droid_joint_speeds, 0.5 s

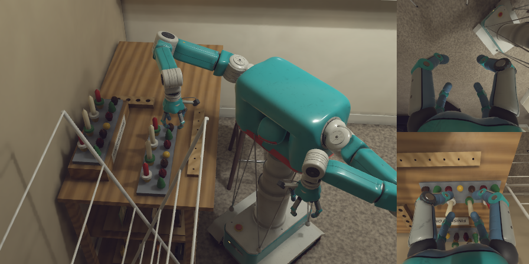R joints 101 70 -70 112 111 -96 64, 416 -235 1001, 0 0 -100, 100 2 0, 49, tips 0 -31 123, 31 0 123, 0 31 123, -31 0 123. L joints 57 91 -26 135 -68 102 -27, 306 337 963, -1 1 -100, 0 -100 -1, 70, tips 0 42 123, 41 0 123, 0 -41 123, -42 0 123. Torso joints 334. Base. Camera 1087 751 2100, -45 -56 -70, -78 63 0

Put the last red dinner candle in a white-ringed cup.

done
